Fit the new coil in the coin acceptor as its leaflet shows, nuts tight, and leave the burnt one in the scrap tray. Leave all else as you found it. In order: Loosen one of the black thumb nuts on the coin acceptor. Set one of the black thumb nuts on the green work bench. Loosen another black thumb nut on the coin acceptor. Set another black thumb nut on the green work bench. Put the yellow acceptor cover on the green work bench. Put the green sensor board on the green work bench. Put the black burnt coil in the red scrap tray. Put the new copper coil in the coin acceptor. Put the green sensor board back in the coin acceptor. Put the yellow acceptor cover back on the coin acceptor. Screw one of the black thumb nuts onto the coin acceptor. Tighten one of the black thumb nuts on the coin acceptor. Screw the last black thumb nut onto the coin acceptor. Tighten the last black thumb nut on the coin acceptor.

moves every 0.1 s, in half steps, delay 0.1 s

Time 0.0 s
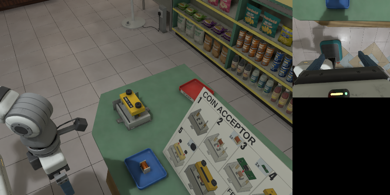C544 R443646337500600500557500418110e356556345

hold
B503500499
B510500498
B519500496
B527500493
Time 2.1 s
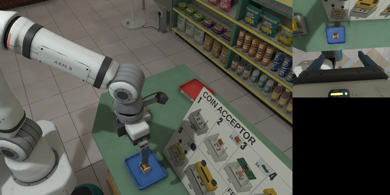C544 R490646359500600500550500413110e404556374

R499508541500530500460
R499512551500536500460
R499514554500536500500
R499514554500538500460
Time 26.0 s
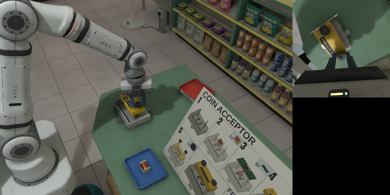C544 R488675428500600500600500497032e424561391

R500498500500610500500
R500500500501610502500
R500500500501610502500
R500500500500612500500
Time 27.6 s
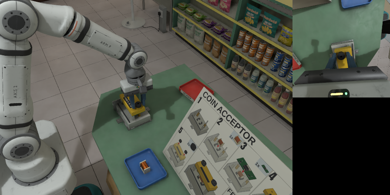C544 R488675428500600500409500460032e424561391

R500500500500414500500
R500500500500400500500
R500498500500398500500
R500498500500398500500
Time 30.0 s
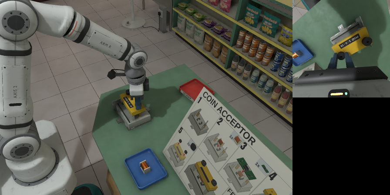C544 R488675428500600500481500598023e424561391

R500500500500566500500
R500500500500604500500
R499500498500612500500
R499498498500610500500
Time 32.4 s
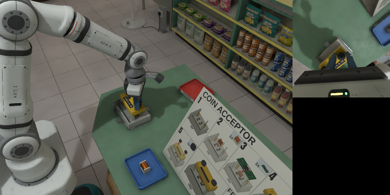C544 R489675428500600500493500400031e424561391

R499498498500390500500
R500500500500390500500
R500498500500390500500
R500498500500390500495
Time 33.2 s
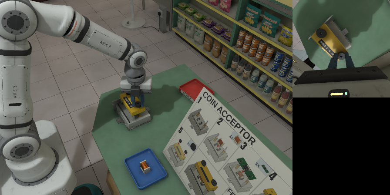C544 R488675428500600500600500502023e424561391

R500498500500388500500
R500498500500388500500
R500498500500390500500
R500496500500390500500
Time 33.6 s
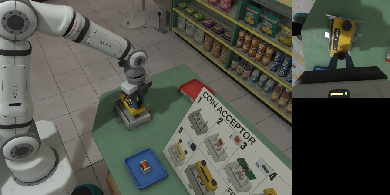C544 R488675428500600500565500576023e424561391

R500496500500390500500
R500500500500390500500
R500500500500398500500
R498500501500436500500
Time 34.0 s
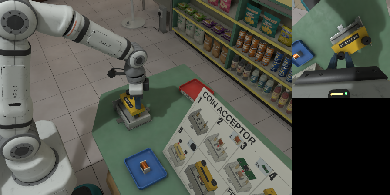C544 R489674428500600500480500598023e424560391

R497500500500476500500
R500500500
hold
R498496501500502500500
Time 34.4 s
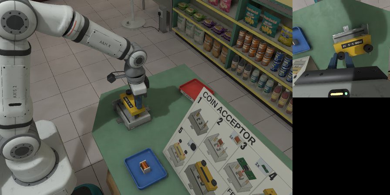C544 R488674428500600500469500595023e424560391

R492482509500508500500
R484468522500516500500
R462470552501520502500
R448484570501520502500
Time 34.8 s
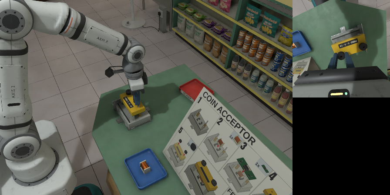C544 R484670433500600500479500598023e420559391

R444494578500522500500
R442498583502526499500
R441500584503526500500
R444506581501526502500
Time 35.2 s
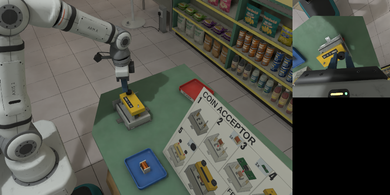C544 R473669449501600500495500600023e417559394

R448526573501528502500
R455552563500530500500
R472576539500528500500
R489592516503522500500
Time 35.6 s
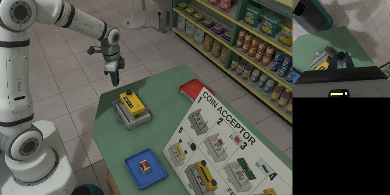C544 R463677463500600499516501599023e417561403

R497590502503512500500
R500576500
R500556500
R500534500
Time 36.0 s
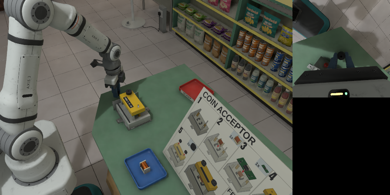C544 R462695464500600500524500597023e424567413

R499516498
hold
hold
R500500500
hold
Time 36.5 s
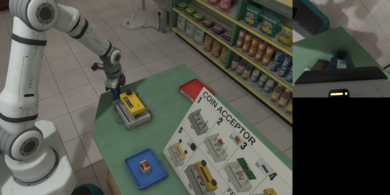C544 R462698464500600500524500597023e426568415

hold
hold
R500500500500500500513
hold
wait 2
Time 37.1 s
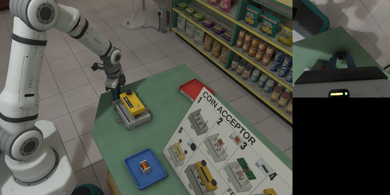C544 R462698464500600500524500597034e426569415

hold
hold
R500474500
R499448498
R499430498
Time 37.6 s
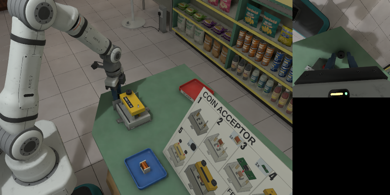C544 R462694464500600500524500597036e425568414

R500428500500504500500
R502436499498516501500
R502448496498530501500
R505456496500536500500
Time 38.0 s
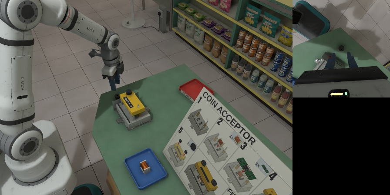C544 R462680464500600500532500595036e419563406

R508462494500536500500
R511468489500536500500
R513472485500536500497
R517478482500536500500
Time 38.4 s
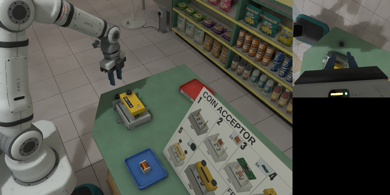C544 R464672462500600500556500583036e417561402

R520484477500536500500
R525490473500536500500
R527492469500536500500
R533498464500536500500
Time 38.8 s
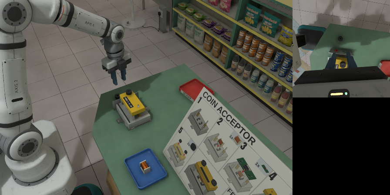C544 R469669457500600500577500564033e416560398

R535502460500534500500
R533508464500534500500
R526510472499536498500
R517516482499536498500
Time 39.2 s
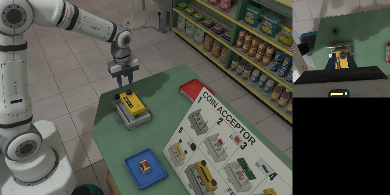C544 R476670449500600501591500541033e418560396

R510520490500532500500
R504524495500518500500
R500528497
R499518498
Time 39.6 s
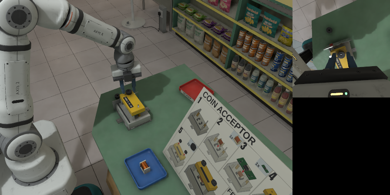C544 R478674447500600500597500524033e421561397

R500506500500500500500
hold
hold
R501498502500460500486
R500498500500418500500
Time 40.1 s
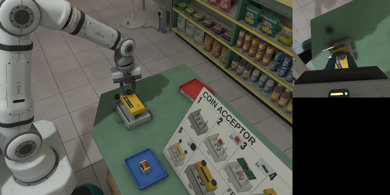C544 R478676447500600500597500524033e422561398

R500500500500404500500
R500500500500404500500
R500500500500402500500
R500500500500402500500
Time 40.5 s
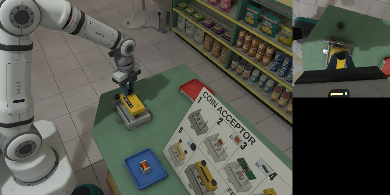C544 R478676447500600500562500578025e422561398

R500500500499404498493
R500500500499404498504
R500500500500402500500
R500500500500416500510
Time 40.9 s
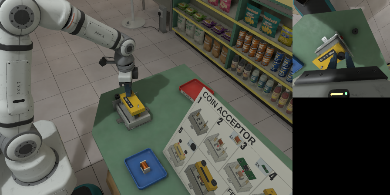C544 R478676447500600500494500600024e422561398

R500500500500490500507
R500498500500568500500
R500498500500604500500
R500500500500610500500
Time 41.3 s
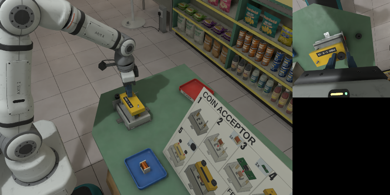C544 R478676447500600500484500599031e422561398

R500500500500610500500
R500500500500610500500
R500500500500610500500
R499500498500612500500
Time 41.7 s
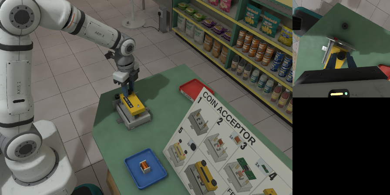C544 R478676447500600500562500579031e422561398

R500500500500612500500
R500500500500610500500
R500500500501610502500
R500498500503610500500
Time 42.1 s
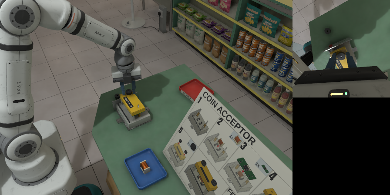C544 R478676447500600500600500507031e422561398

R500498500500610500500
R500500500500610500500
R500500500500610500500
R499500498500610500500
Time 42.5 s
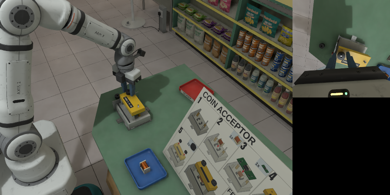C544 R478676447500600500572500431031e422561398

R500500500500610500500
R500500500500610500500
R500500500500612500500
R500498500502612499500
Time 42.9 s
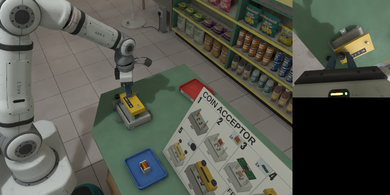C544 R478676447500600500487500401031e422561398

R500500500502610499500
R500500500501610502500
R500500500501610502500
R500500500500610500500
